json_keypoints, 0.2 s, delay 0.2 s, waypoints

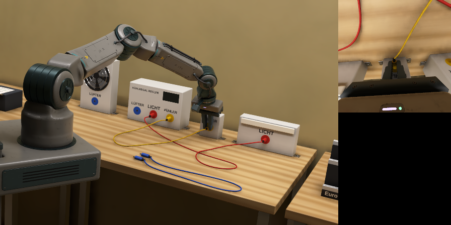R 789 164 53, 33 21 -92, -51 86 1, 11. Base. Camera -556 -1428 684, 56 78 -27, 82 -56 9
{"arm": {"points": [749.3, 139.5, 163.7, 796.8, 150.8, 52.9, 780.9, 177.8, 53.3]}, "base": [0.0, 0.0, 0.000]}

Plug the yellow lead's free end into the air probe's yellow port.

{"arm": {"points": [749.0, 139.8, 163.8, 801.1, 141.8, 52.6, 774.7, 187.0, 53.3]}, "base": [-0.3, 0.0, -0.001]}
